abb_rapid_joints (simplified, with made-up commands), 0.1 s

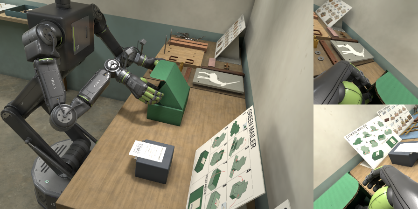R joints 34 32 -54 130 -19 -92 138, 507 -116 961, 79 45 -42, 50 -87 1, 45, tips 15 17 124, 21 77 125, 4 77 125, -13 77 122, -27 79 109. L joints 29 21 -50 124 -27 -90 133, 522 92 955, 81 -43 -40, -46 -89 0, 1, tips 15 -35 124, 21 -53 125, 4 -50 125, -12 -49 120, -28 -48 109. Torso joints 383. Base. Camera 666 -1060 1507, -14 83 -54, 97 23 10
T_ROB_R: MoveAbsJ [33.5,31.8,-54.1,129.7,-18.5,-92.2,138.1], v10, fine, tool0;
T_ROB_R: g_MoveTo 45.2;
T_ROB_R: Set_thumb [14.7,16.9,124.5];
T_ROB_R: Set_index [20.8,77.1,125.5];
T_ROB_R: Set_middle [4.2,77.0,124.9];
T_ROB_R: Set_ring [-12.5,77.1,121.8];
T_ROB_R: Set_little [-27.4,79.5,109.0];
T_ROB_L: MoveAbsJ [29.1,21.3,-50.3,123.5,-26.9,-90.5,133.4], v10, fine, tool0;
T_ROB_L: g_MoveTo 1.4;
T_ROB_L: Set_thumb [15.1,-35.4,124.2];
T_ROB_L: Set_index [20.9,-53.1,124.9];
T_ROB_L: Set_middle [3.5,-50.4,125.4];
T_ROB_L: Set_ring [-12.2,-49.4,120.4];
T_ROB_L: Set_little [-27.8,-48.4,109.4];
Set_torso [382.8];
Set_base [0.0,0.0,0.0];

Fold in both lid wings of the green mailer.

T_ROB_R: MoveAbsJ [34.3,39.4,-51.9,134.6,-9.0,-86.3,134.7], v400, fine, tool0;
T_ROB_R: Set_thumb [14.6,17.1,124.5];
T_ROB_R: Set_index [21.1,76.9,124.8];
T_ROB_R: Set_middle [4.3,77.6,125.5];
T_ROB_R: Set_ring [-12.5,77.2,121.8];
T_ROB_R: Set_little [-27.3,79.5,108.9];
T_ROB_L: MoveAbsJ [29.3,21.2,-50.3,123.1,-26.0,-90.3,133.0], v30, fine, tool0;
T_ROB_L: g_MoveTo 0.0;
T_ROB_L: Set_thumb [15.0,-46.0,121.0];
T_ROB_L: Set_index [19.9,-40.9,119.6];
T_ROB_L: Set_middle [4.4,-44.7,122.5];
T_ROB_L: Set_ring [-12.2,-49.5,120.4];
Set_base [0.1,0.0,0.0];
